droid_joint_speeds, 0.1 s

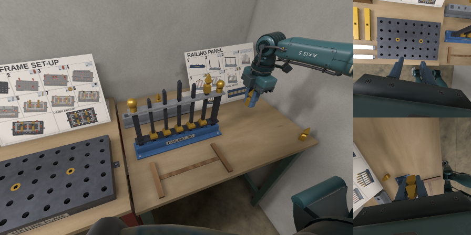R joints 104 68 -110 82 -84 84 106, 478 -463 198, 0 0 -100, -100 5 0, 20. L joints 138 71 -117 130 -81 82 47, 386 268 332, 34 -6 -94, -17 -99 0, 43. Torso joints 414. Base. Head -21 42. Camera 108 -30 569, 69 -26 -67, -35 -94 0

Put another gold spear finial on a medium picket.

[0.37, -0.23, -0.18, 0.46, 0.09, 0.10, 0.59, 1.00, -0.01, 0.01, -0.01, 0.00, -0.02, -0.01, 0.00, 0.61, 0.005, 0.000, 0.000, 0.00, 0.00, 0.00]
